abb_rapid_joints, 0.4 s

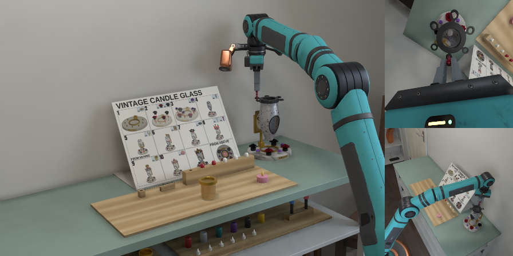R joints 3 26 55 0 98 -63, 899 -47 1055, 1 0 -100, -87 50 -1, 12. Camera -759 833 1424, 90 -34 -27, -36 -93 -4
MoveAbsJ [3.2,25.8,55.4,-0.1,98.2,-63.2], vmax, fine, tool0;
g_MoveTo 12.5;

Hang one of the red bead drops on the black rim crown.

MoveAbsJ [3.2,25.1,59.2,-0.1,95.1,-63.3], vmax, fine, tool0;
g_MoveTo 0.4;
